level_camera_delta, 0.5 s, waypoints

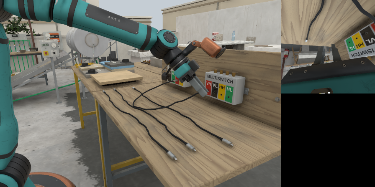R 218 200 643, 61 74 -28, 42 0 91, 23. Camera 317, -1 30 96, 100 3 0

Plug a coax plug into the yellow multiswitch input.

R501522414488571488500
